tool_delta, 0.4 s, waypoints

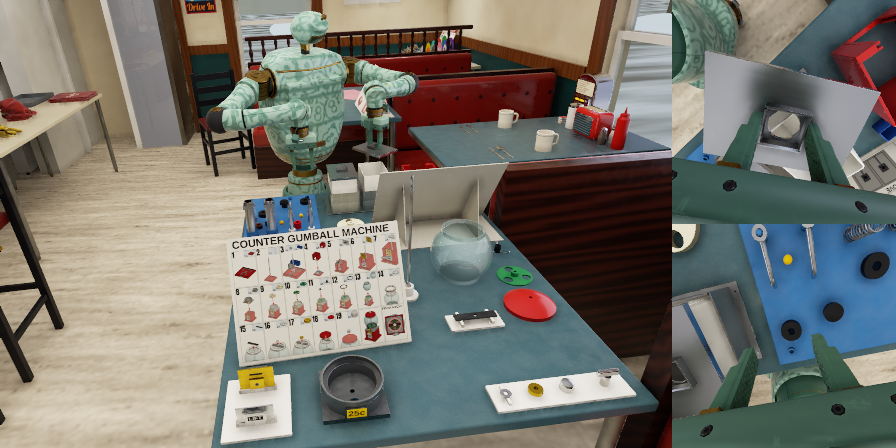R -150 600 1639, 1 100 0, -99 1 -11, 56. L 134 574 1776, 0 100 1, 66 1 -75, 43. Base. Camera 778, -2 46 89, 100 4 0

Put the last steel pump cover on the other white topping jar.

R500501500500500500500 L445510518499500561490
